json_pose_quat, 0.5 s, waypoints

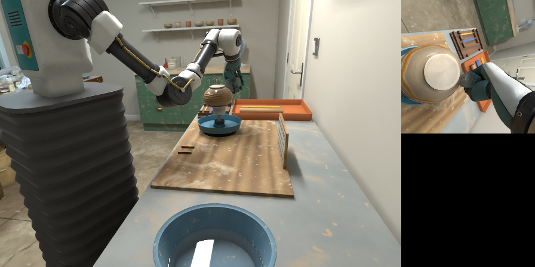R 547 -345 186, 10 -34 -93, 64 74 -20, 0, tips 16 47 121, 23 58 125, 4 57 125, -12 53 121, -27 55 109. Base. Camera -405 -890 412, 73 58 -36, 60 -80 -5
{"arm": {"position": [0.547, -0.345, 0.186], "rotation": [0.106, 0.331, 0.926, -0.147], "gripper": 0.000, "thumb": [0.016, 0.047, 0.121], "index": [0.023, 0.058, 0.125], "middle": [0.004, 0.057, 0.125], "ring": [-0.012, 0.053, 0.121], "little": [-0.027, 0.055, 0.109]}, "base": [0.000, 0.000, 0.000]}

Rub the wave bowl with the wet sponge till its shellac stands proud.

{"arm": {"position": [0.518, -0.377, 0.186], "rotation": [0.093, 0.414, 0.892, -0.153], "thumb": [0.018, 0.066, 0.111], "index": [0.020, 0.041, 0.118], "middle": [0.005, 0.049, 0.121], "ring": [-0.012, 0.052, 0.121]}}
